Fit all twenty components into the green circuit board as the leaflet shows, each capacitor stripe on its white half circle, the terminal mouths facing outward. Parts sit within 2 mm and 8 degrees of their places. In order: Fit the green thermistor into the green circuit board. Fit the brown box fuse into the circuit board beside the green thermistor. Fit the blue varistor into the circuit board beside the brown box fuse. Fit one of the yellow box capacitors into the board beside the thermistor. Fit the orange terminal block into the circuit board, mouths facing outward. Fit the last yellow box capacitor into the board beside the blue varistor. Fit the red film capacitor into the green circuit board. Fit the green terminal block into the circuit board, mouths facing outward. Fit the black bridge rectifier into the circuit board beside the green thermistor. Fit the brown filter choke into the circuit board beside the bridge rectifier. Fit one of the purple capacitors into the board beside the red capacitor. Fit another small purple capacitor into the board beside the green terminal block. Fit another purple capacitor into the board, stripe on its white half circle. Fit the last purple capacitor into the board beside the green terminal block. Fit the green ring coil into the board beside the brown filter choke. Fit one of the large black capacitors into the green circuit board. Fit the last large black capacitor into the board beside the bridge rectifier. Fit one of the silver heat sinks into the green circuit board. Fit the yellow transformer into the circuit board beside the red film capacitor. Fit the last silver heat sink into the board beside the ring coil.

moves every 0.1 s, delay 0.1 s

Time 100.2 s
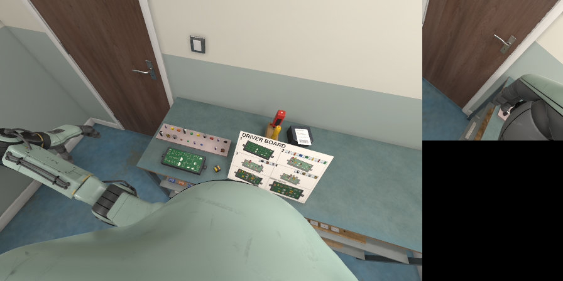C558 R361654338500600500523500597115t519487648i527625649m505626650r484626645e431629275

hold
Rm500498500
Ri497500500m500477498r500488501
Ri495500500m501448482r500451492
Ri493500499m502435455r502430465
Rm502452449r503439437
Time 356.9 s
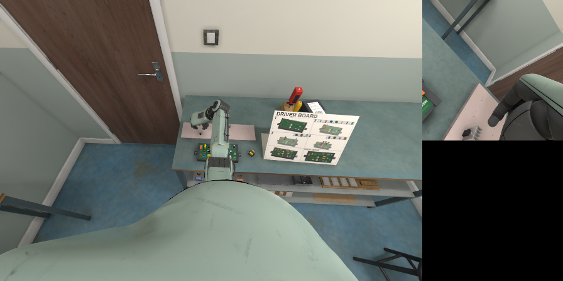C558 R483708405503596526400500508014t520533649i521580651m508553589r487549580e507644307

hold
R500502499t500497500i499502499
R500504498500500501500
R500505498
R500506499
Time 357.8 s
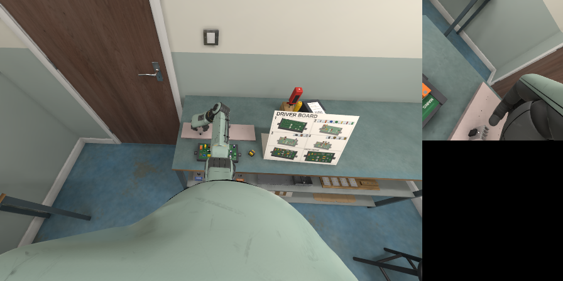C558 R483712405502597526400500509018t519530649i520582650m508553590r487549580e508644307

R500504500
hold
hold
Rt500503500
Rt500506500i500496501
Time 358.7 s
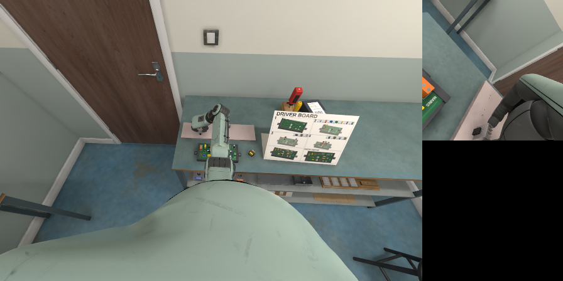C558 R483714404502596526400500509010t519536649i521578651m508553589r487549580e508644307

Rt500503499i500496499
Rt501507497i501493497m500500497r500500497
Rt501512496i501490496m500499496r500500496
Rt501511497
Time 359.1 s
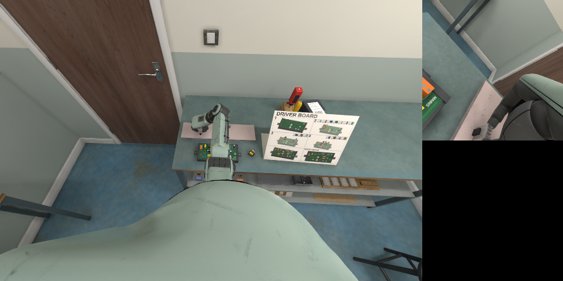C558 R483714404502596526400500509009t519536649i521576650m508553589r487549579e508644307

Rm500500496r500500497
Rm500500496r500500497
Rm500500496r500500497
Rm500500496r500500497
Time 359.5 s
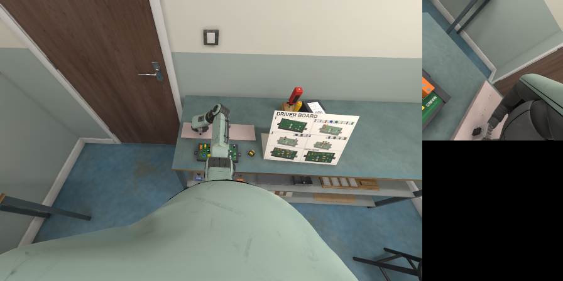C558 R483714404502596526400500509008t520537648i521575650m508552583r487549574e508644307

Rm500500496r500501497
R500498500
R500492500m500500497r500501497
R501486499500501500500
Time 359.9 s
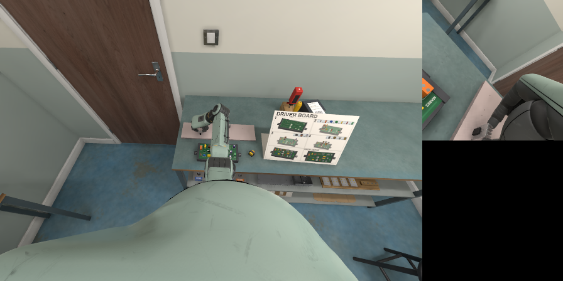C558 R483713404502596526400500508008t520537648i521575650m508552579r487550571e508644307

R503483497500507500500m500501498r500501497
R506482495499514500500
R509486493500521500500
R511493492500525500500
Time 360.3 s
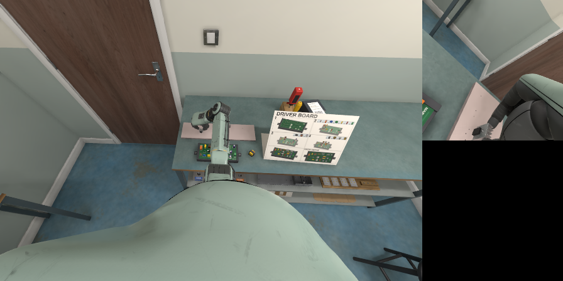C558 R485705403506597525403500524008t520537648i521575650m508553577r487551568e507648302

R512498491500527500500
R512499492501527500500
R511501491501527500500
R511501491500527500500
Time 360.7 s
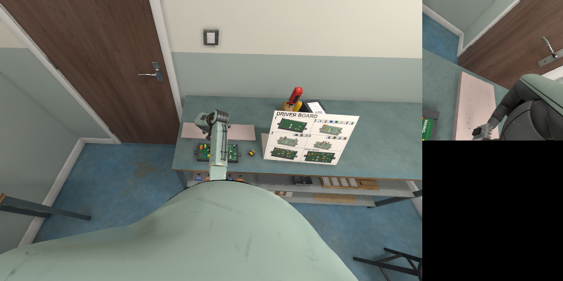C558 R491704399515597521421499561008t520537648i521575650m508553576r487551567e506656288

R512500492500527500500
R512500492501527500500
R512501492501527499500
R512501492500527499500
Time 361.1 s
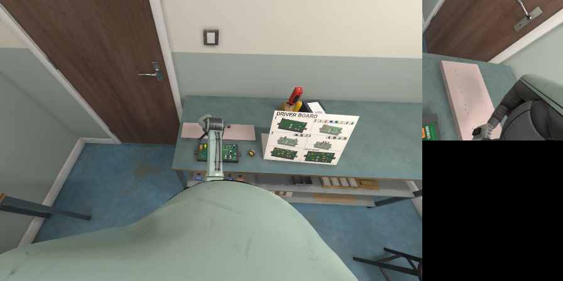C558 R497704395521597514453498588008t520537648i521575650m508553576r487551567e504660279

R512500492500527499500
R512500493500527499500
R512501493500527499500
R513501492500527499500
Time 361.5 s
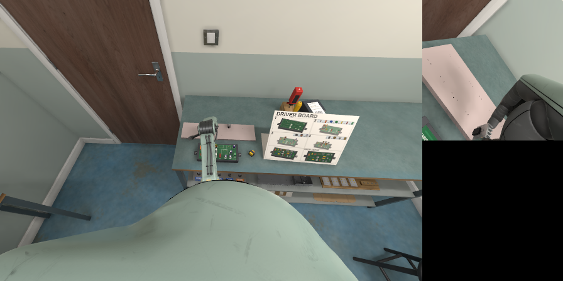C558 R503704391525597504493498600008t520537648i521575650m508553576r487551567e502661274

R513501492500527499500
R513500492500528499500
R513500492500528499500
R513501493499527499500
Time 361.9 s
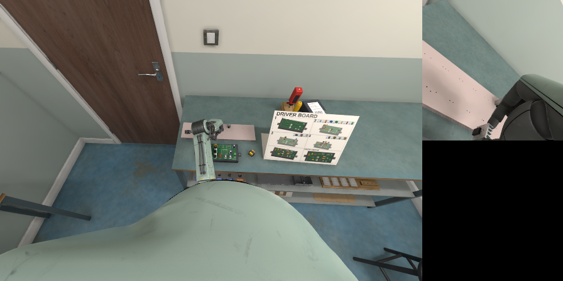C558 R508704388525597495530497595008t520537648i521575650m508553576r487551567e499661276

R513501493499527499500
R513500492499527499500
R513500492499527499500
R514500492499527499500
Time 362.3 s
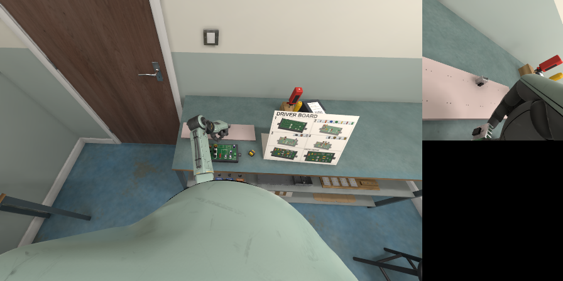C558 R514704383520597485570497571008t520537648i521575650m508553576r487551567e498658282

R514500492499527499500
R514500492499527500500
R514500492498527500500
R514500492498527500500
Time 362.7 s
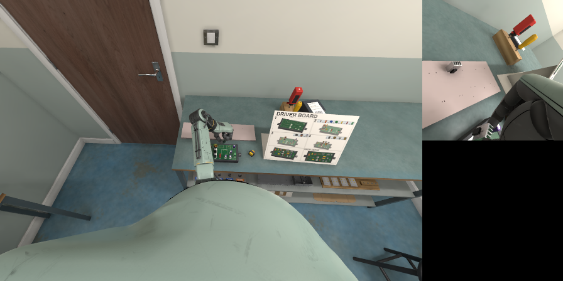C558 R520705380512597478593496537008t520537648i521575650m508553576r487551567e497654290

R513500492499526499500
R512500492499524499500
R510502493499519500500
R507504495499514500500
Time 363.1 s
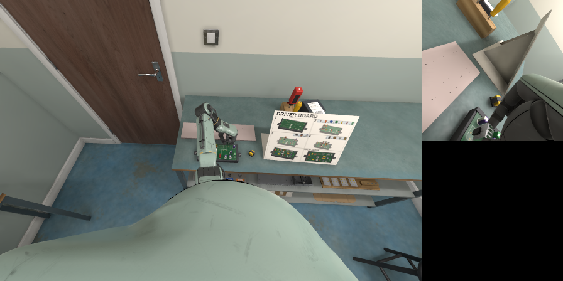C558 R526705376504597475600496499008t520537648i521575650m508553576r487551567e499649300

R504505497499508500500
R502506500499503500500
hold
R500501500500500500500
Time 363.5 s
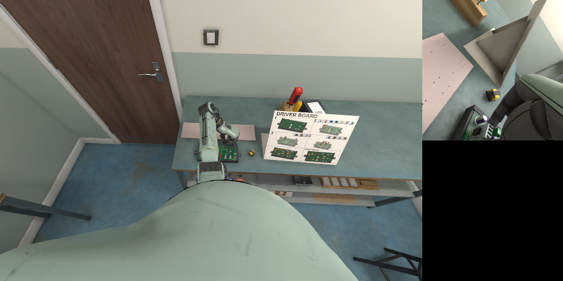C558 R527707375501596473599496489008t520537648i521575650m508553576r487551567e500646304

hold
R500500499
hold
R500501500500500501500
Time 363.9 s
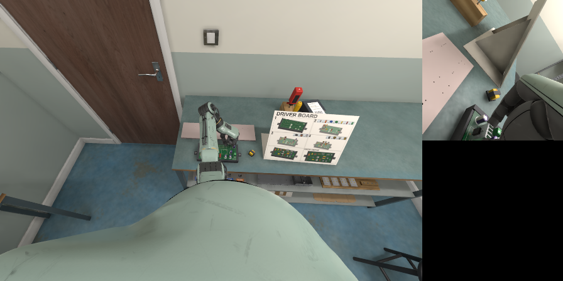C558 R527707375501596473599496489008t520537648i521575650m508553576r487551567e500646304

R500501500501500501500
R500501499
R500501499
R500501500
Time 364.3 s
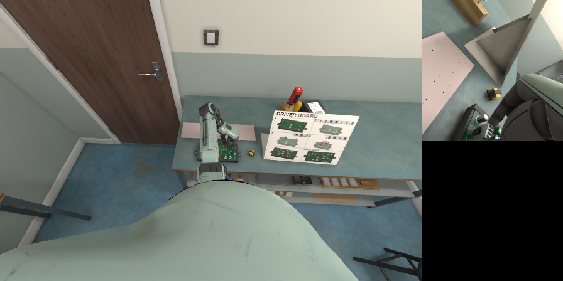C558 R527708375500597474599497488008t520537648i521575650m508553576r487551567e500647303

hold
R500502500
R500503500
R500502500
